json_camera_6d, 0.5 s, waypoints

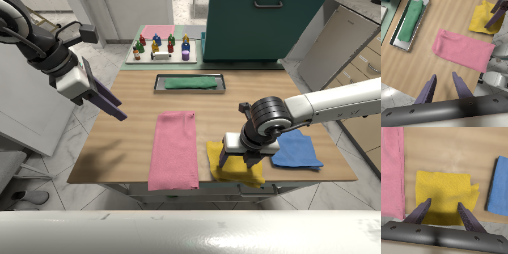R 154 127 489, 0 57 82, 100 2 -2, 85. L -218 -53 429, 21 41 89, 49 74 -46, 50. Base. Head 0 55. Camera 1310, 0 -57 -82
{"right": {"position": [0.154, 0.127, 0.489], "rotation": [0.029, -0.822, 0.569, 1.000, 0.023, -0.017], "gripper": 0.085}, "left": {"position": [-0.218, -0.053, 0.429], "rotation": [0.844, -0.535, 0.051, 0.495, 0.737, -0.460], "gripper": 0.050}, "base": [0.000, 0.000, 0.000], "head": [-0.001, 0.962]}

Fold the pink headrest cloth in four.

{"right": {"position": [0.157, 0.141, 0.481], "rotation": [-0.004, -0.821, 0.571, 1.000, -0.004, 0.001], "gripper": 0.085}, "left": {"position": [-0.218, -0.054, 0.429], "rotation": [0.844, -0.535, 0.051, 0.495, 0.737, -0.460], "gripper": 0.050}, "base": [0.000, 0.000, 0.000], "head": [-0.001, 0.961]}
